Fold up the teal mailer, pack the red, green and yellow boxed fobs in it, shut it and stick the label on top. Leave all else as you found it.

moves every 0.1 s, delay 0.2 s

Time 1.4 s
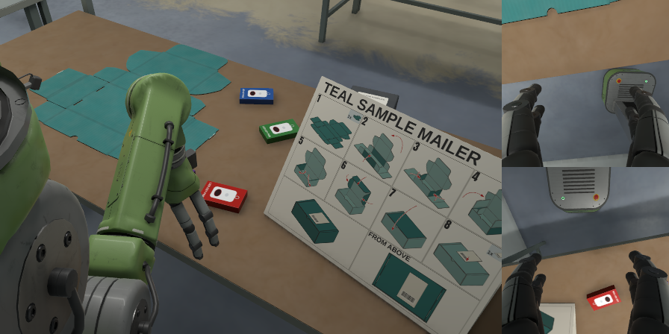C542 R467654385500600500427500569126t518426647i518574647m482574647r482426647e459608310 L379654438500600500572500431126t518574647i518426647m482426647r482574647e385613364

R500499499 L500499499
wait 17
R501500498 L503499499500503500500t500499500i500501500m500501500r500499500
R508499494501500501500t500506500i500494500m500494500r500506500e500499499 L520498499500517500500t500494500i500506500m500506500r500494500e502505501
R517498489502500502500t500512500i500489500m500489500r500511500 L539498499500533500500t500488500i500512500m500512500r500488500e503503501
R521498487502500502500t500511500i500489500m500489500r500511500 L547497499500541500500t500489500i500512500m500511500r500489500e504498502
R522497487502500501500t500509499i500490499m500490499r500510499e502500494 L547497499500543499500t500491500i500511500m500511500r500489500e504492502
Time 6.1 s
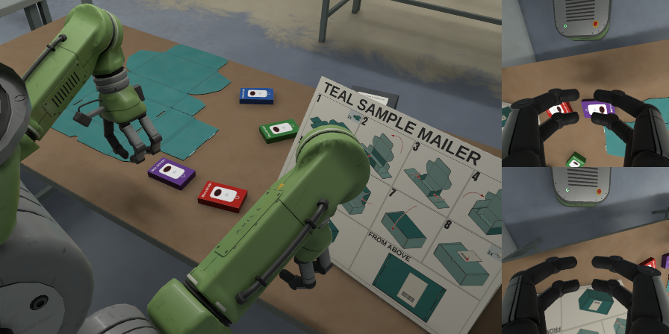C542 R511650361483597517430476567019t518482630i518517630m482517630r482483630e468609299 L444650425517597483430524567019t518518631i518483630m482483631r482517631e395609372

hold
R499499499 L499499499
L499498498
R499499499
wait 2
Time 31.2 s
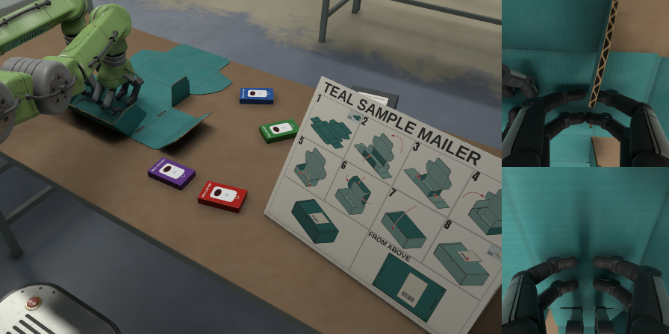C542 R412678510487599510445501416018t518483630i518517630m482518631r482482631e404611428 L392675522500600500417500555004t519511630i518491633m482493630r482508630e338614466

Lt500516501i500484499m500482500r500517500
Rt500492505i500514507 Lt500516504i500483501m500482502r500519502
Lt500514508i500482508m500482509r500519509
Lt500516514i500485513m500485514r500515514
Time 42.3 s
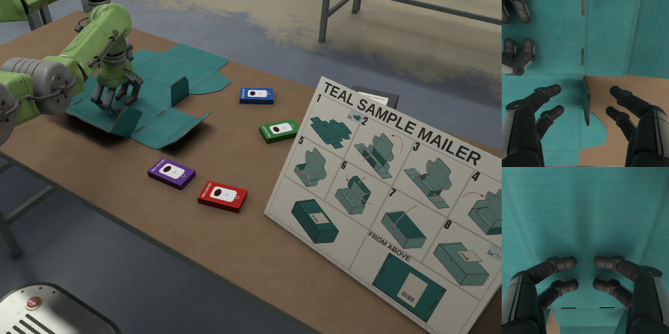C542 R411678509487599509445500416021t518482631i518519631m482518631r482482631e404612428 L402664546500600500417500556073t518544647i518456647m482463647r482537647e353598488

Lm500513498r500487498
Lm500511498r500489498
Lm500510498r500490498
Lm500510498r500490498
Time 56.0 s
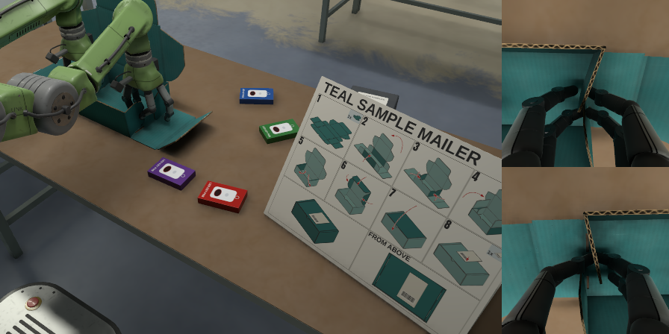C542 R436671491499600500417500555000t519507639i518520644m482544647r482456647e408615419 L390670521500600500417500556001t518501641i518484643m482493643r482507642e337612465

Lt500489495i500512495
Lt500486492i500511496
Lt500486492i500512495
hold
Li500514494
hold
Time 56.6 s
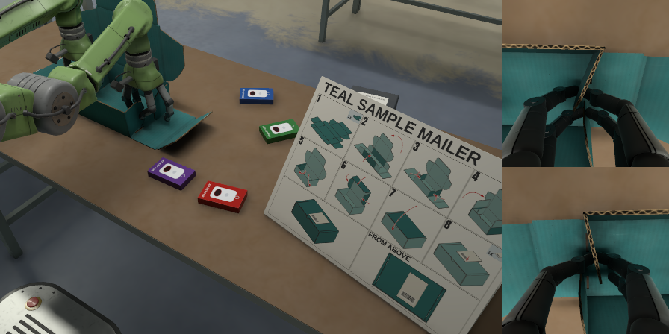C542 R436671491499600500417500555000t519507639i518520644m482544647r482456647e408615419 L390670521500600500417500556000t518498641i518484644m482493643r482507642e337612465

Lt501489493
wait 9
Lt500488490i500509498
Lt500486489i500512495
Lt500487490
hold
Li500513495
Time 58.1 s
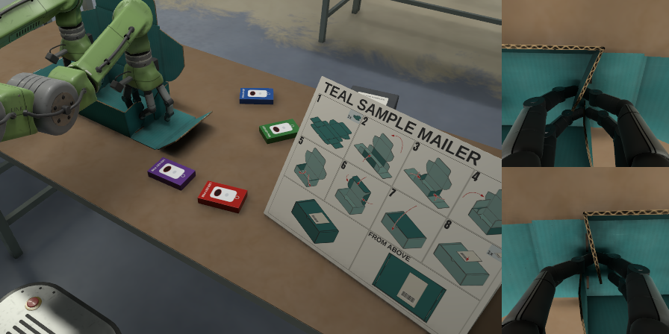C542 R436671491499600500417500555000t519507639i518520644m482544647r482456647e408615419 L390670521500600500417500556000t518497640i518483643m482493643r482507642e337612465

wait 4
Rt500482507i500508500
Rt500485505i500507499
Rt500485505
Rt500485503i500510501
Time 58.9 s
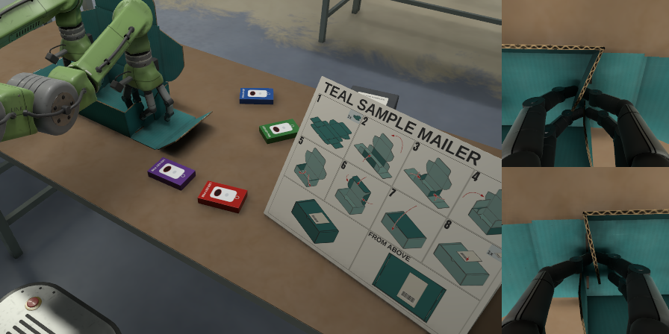C542 R436672491500600500417500555013t519495643i518524644m482544647r482456647e408615419 L390670521500600500417500556000t518497640i518483643m482493643r482507642e337612465

Rt500485502i500508502
Rt500485501i500505502
Rt500485501i500501502
hold
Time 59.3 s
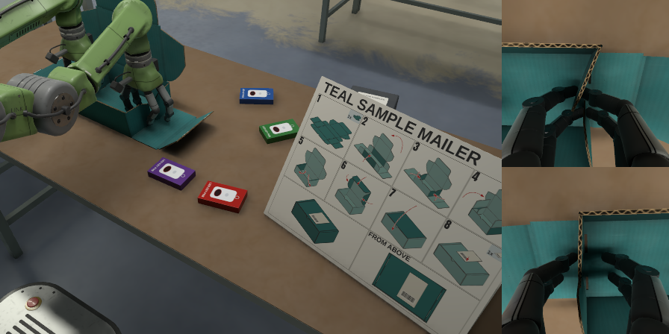C542 R436672491500600500417500555040t519477646i518533645m482544647r482456647e408615419 L390670521500600500417500556000t518497640i518483643m482493643r482507642e337612465

hold
hold
R501487499t500494493i500505492m500495493r500505493
R501475498t500498488i500500485m500489485r500511485
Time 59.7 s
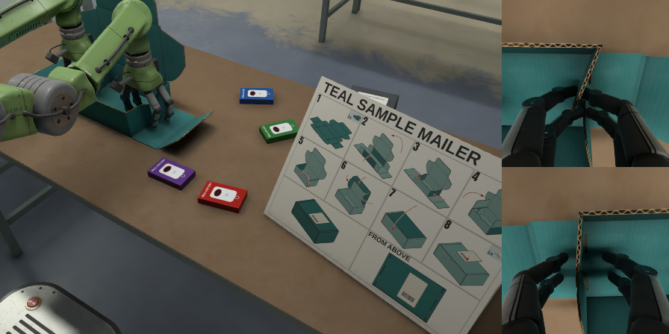C542 R436672491500600500417500555049t519467647i518533647m482544647r482456647e408615419 L390670521500600500417500556000t518497640i518483643m482493643r482507642e337612465

R503471497t500503485i500498486m500489485r500511485
R506474495501500502500t500507490i500493491m500490490r500510490
R516478492503500505500t500506495i500491497m500490496r500510496
R525484488504500508500i500490499m500490499r500511499
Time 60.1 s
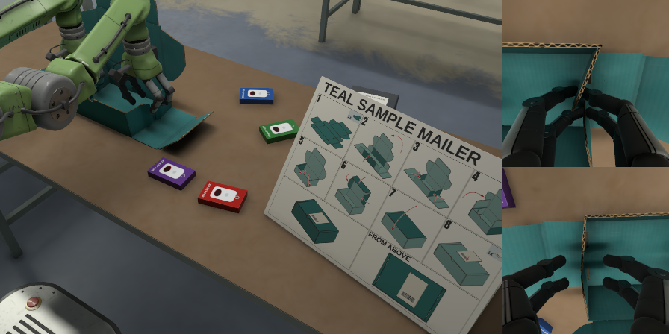C542 R437661490499600501417499555045t519469632i518530631m482530631r482470631e409611419 L390670521500600500417500556000t518497640i518483643m482493643r482507642e337612465

R530492484505500508500t500503499i500495500m500495500r500505500
R531497481505500507500t500505500i500495500m500495500r500505500
R530500480504500507500t500506500i500496500m500496500r500504500
R529501480503500506500
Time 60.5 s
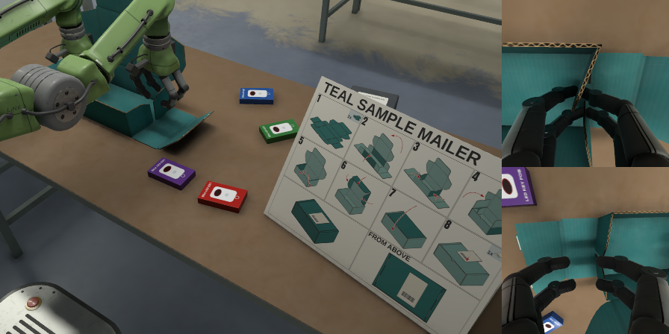C542 R449656484488599508418485555031t519474630i518521631m482522630r482479630e415610415 L390670521500600500417500556000t518497640i518483643m482493643r482507642e337612465

R529504480503500505500t500504500m500498500
R528508481502500503500t500504500
R526514483501500501500t500499500i500498500m500498500r500502500
R521520486t500502499i500494498m500494498r500505498e509502497 Le501501501
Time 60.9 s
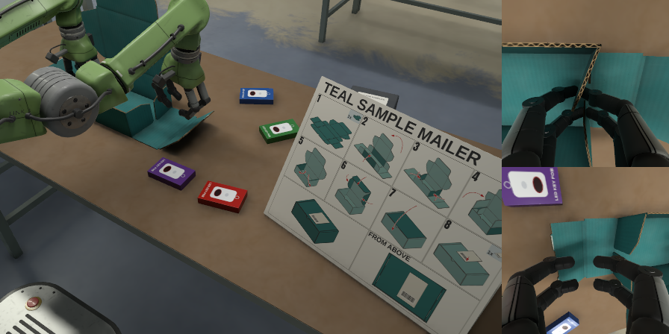C542 R461658476480597513419476554022t519480631i518518630m482518630r482482630e421610413 L390670521500600500417500556000t518497640i518483643m482493643r482507642e337612465

R511525492500500500500t500501500i500499500m500499500r500501500
R501525498i500502501m500502501r500498501
R489517505i500503501m500503501r500497501
R481507511t500501500
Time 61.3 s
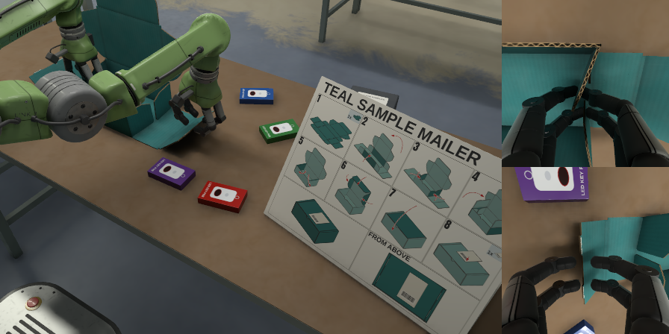C542 R467668472479597513419475553019t519481630i518516630m482516630r482484630e423612412 L390670521500600500417500556000t518497640i518483643m482493643r482507642e337612465

R479504513
R481506512
R485510509
R488510506
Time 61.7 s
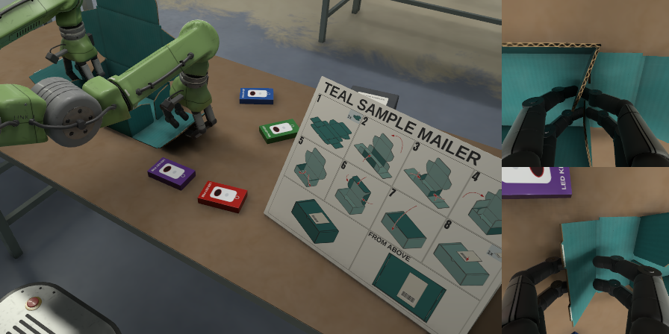C542 R459672477480597513419476554020t519482630i518518631m482518631r482482631e420614412 L390670521500600500417500556000t518497640i518483643m482493643r482507642e337612465

R490499505
R491487505
R489475507
R485469509
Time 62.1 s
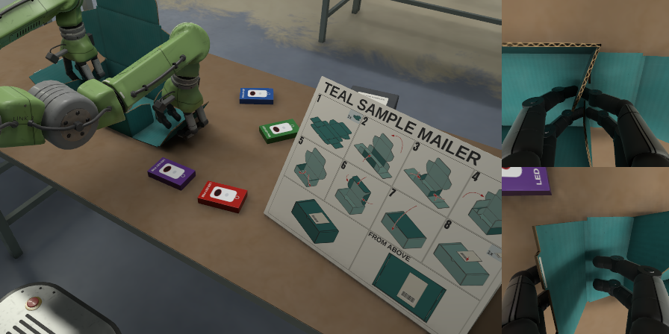C542 R455672480480597513419476554020t519482631i518518631m482518631r482482631e418615413 L390670521500600500417500556000t518497640i518483643m482493643r482507642e337612465

R480468512
R476470514r500501500
R473474516
R471479518
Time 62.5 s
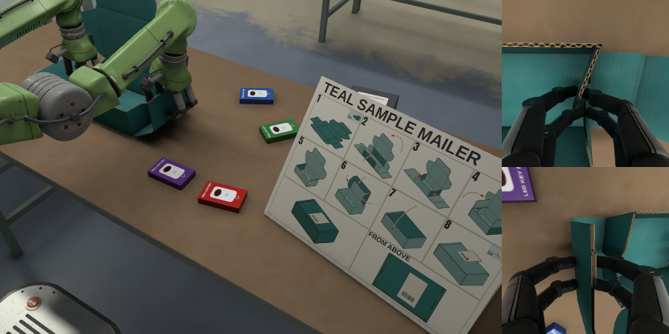C542 R447659485480597513419476554021t519481631i518518631m482518631r482482631e416611415 L390670521500600500417500556000t518497640i518483643m482493643r482507642e337612465

R470483519
R470485519
R470486519t500501500
R470488518
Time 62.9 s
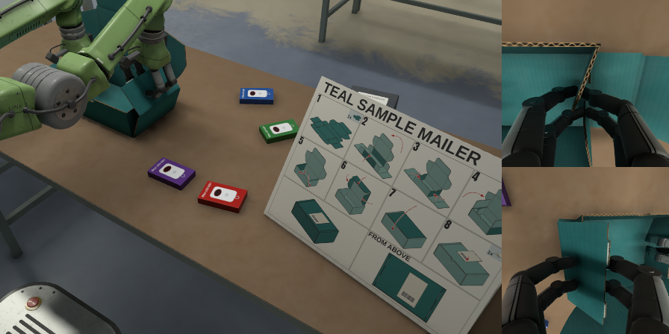C542 R433650494480597513419476554020t519482631i518518631m482518631r482482631e412609419 L390670521500600500417500556000t518497640i518483643m482493643r482507642e337612465

R472497517t499501500
R475508515500500500500
R481519512498500497500t500501500
R487527508497500494500
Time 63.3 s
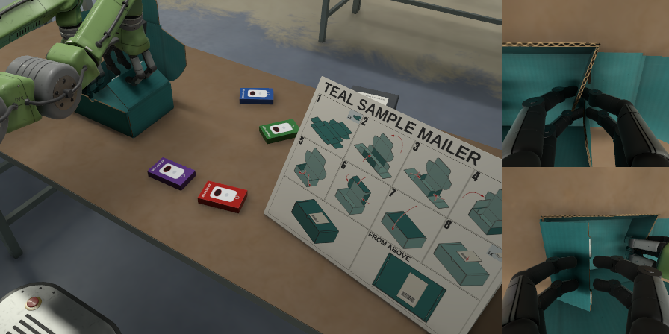C542 R423650501480597512419477554019t518482631i518518631m482518631r482482631e409609423 L390670521500600500417500556000t518497640i518483643m482493643r482507642e337612465

R493531504496500493500t501500500
R497531500496500493500t500499500
R499519499498500495500
hold
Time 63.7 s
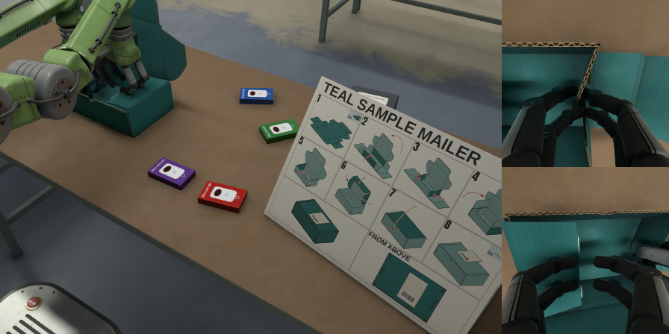C542 R419662503490599506417488555019t519483630i518518631m482518631r482482631e406612426 L390670521500600500417500556000t518497640i518483643m482493643r482507642e337612465

R500501499
hold
hold
Re501495501
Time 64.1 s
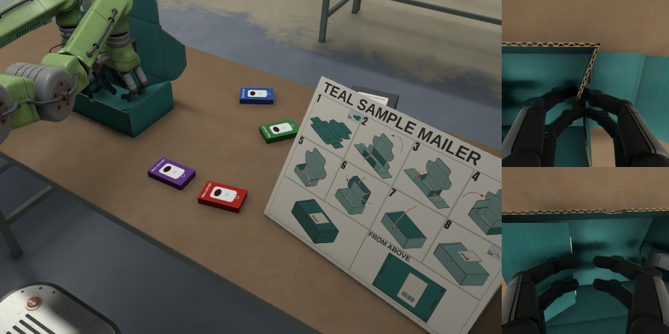C542 R419664503492599506417490555020t518482630i518518631m482518631r482482631e406613426 L390670521500600500417500556000t518497640i518483643m482493643r482507642e337612465

R501496499501500501500t500497500i500503500m500503500r500497500
R506480495503500506500t500490500i500508500m500508500r500491500
R513463491506500510500t501483501i500513500m500513500r500487500
R523458485506500508500t501484501
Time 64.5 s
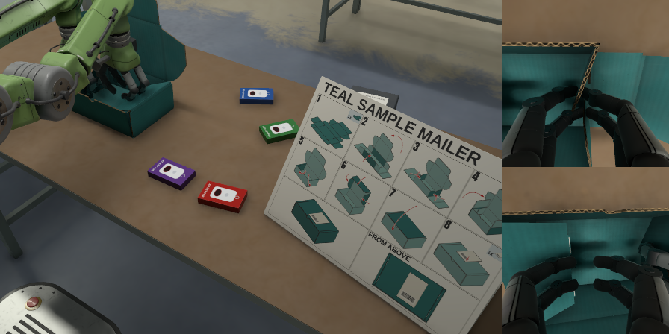C542 R420661503488599507417486555026t518478630i518521631m482521631r482479631e406612425 L390670521501600500417501556000t518497640i518483643m482493643r482507642e337612465

R530464480503500505500t501488501
R536473476
R540480473500500501500
R542486472t500501500
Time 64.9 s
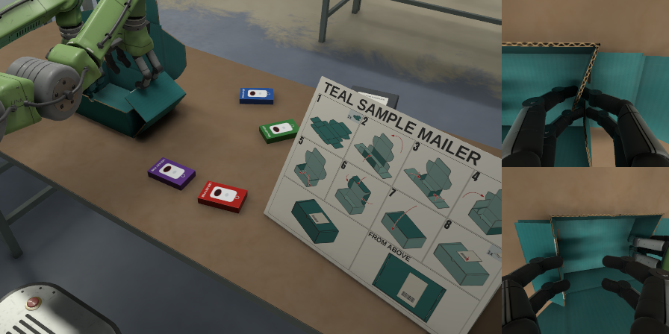C542 R432646495480597513419476554054t519461631i518531631m482531631r482469631e412607420 L390670521500600500417500556000t518497640i518483643m482493643r482507642e337612465

R543491471t499505499
R544495472t499507499
R543500472
R542508474t500503500
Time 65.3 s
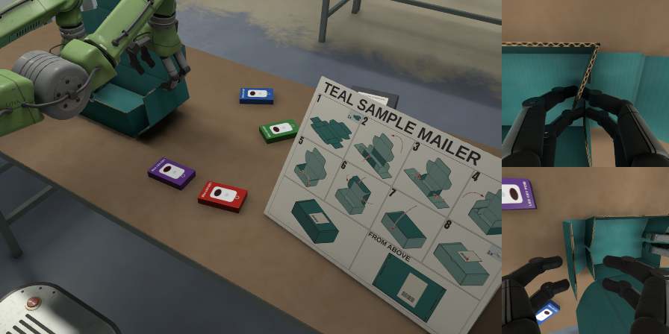C542 R450641483480597514419475553050t519465631i518531631m482532631r482469631e418603416 L390670521500600500417501556000t518497640i518483643m482493643r482507642e337612465

R540516476
R531529481
R518538489500500499500
R492530504502500498500
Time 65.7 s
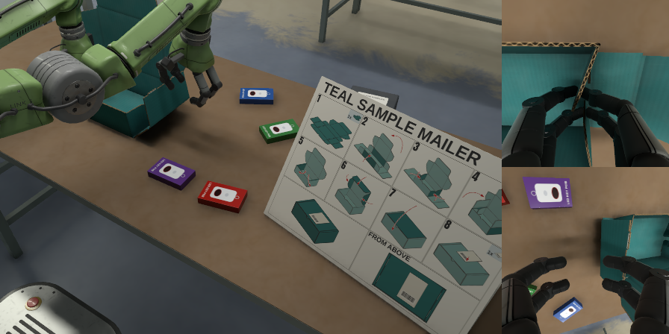C542 R467649473479597513419475553047t519468631i518531631m482532631r482469631e424604413 L390670521500600500417500556000t518497640i518483643m482493643r482507642e337612465

R468516519503500497500
R456506527504500496500
R455502529506500496500
R457500528509500494500
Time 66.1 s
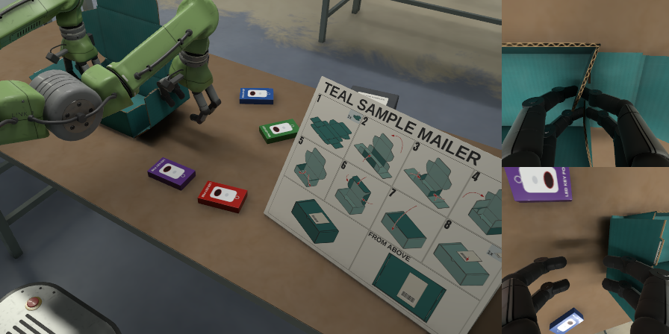C542 R458658479483597517418476552047t519468631i518531631m482532631r482469631e418612412 L390670521500600500417500556000t518497640i518483643m482493643r482507642e337612465

R458502526512500493500
R458509523514500492500
R459514520514500492500i500502501
R473512511510500495500
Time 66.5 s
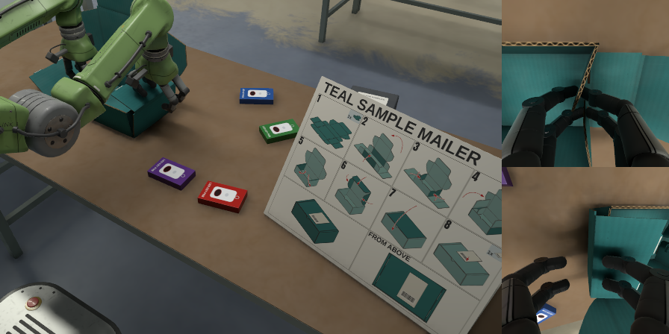C542 R440659491493595532416477549046t519468631i518530629m482532631r482469631e408620407 L390670521500600500417500556000t518497640i518483643m482493643r482507642e337612465

R490505504i500502502
hold
hold
hold
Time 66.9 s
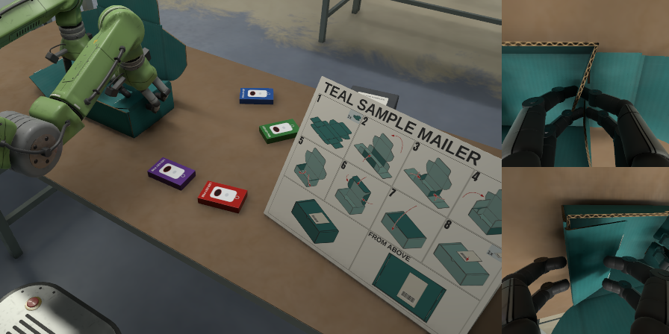C542 R433662495497592540415477547048t519468631i518532631m482532631r482469631e403624403 L390670521500600500417501556000t518497640i518483643m482493643r482507642e337612465

hold
R500505499502500497500t500502500m500497500r500503500
R500510498504501495500t500504500m500495500r500505500
R500512498506501495500t500504500m500495500r500505500
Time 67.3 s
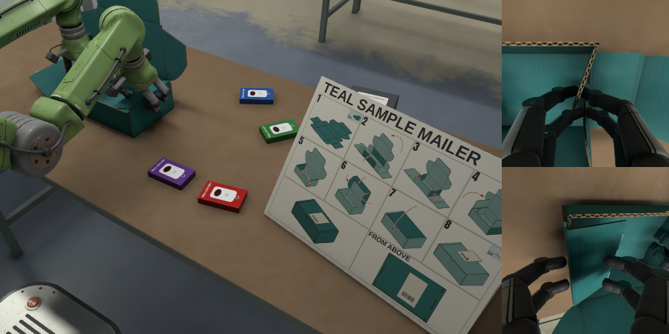C542 R433662495498591541414477546048t519469631i518532631m482531631r482469631e403624402 L390670521500600500417501556000t518497640i518483643m482493643r482507642e337612465

R501511498506500495500t500506500m500495500r500505500
R501512498505501494500t500503500m500495500r500499500
R501511498505502493500t500499500m500495500
R500511498504502492500i500499500m500495500r500498500
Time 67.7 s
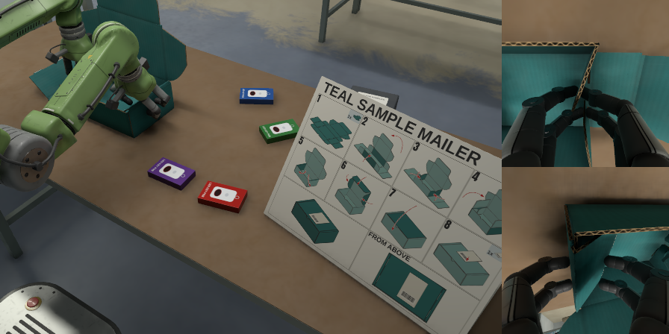C542 R434667495506588548413481546043t519474631i518533631m482525631r482474631e400627396 L390670521500600500417500556000t518497640i518483643m482493643r482507642e337612465

R501508499504502492500m500495500
R501507498505503492500m500495500
R501505498505503492500t500501500m500499500r500501500
R502504498502503494500t500506498i500490497m500492496r500509497
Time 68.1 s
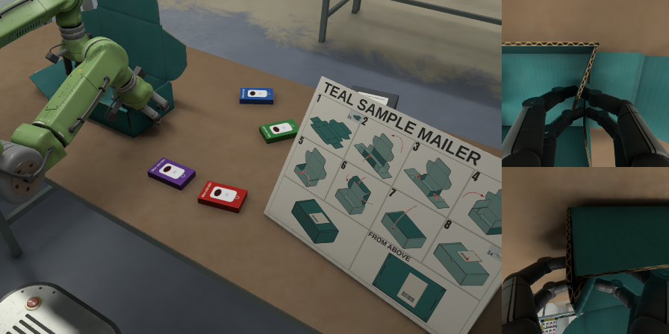C542 R435671494517583553413488548044t519472631i518532631m482520631r482472631e397629390 L390670521501600500417501556000t518497640i518483643m482493643r482507642e337612465

R502504499499502496500t500512495i500482493m500484491r500518492
R502503499t500514493i500478490m500479487r500521489
R502501499499501499500t500510496i500484493m500483490r500516492
R501499499500501499500t500507497i500491497m500486492r500514494
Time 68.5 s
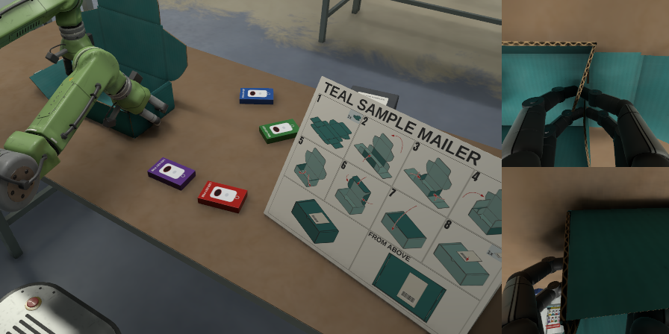C542 R436672494524582552414493550024t519480628i518520627m482514628r482481627e396630388 L390670521501600500417501556000t518497640i518483643m482493643r482507642e337612465

R500498499500501499500t500505498i500496499r500512495
R500499499500500500500
R501499499501499501500i500496499m500487492
hold
